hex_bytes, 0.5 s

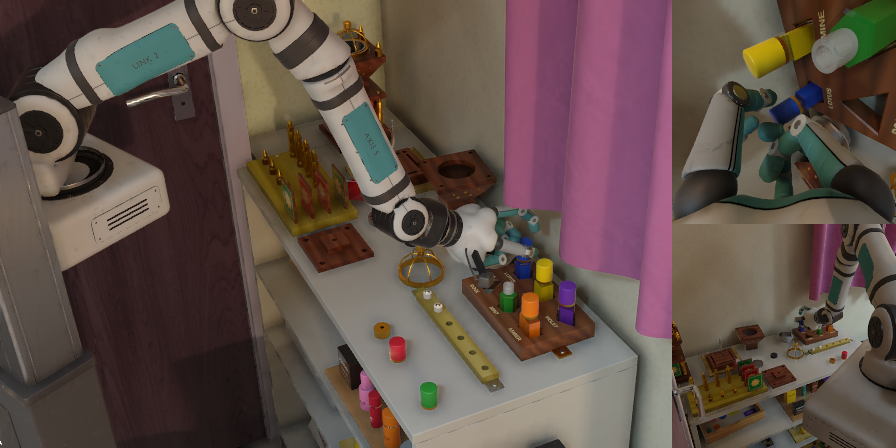R 223 1030 1441, 78 53 33, -52 25 81, 31, tips 0 -27 147, -22 7 87, -9 -14 111, -16 22 146, -39 -13 146. Base. Camera 1115, -4 55 83, 100 8 0

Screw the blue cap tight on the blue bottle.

8057D781A3446534D7C9D800800800800800800800800800800800800800800800800800800
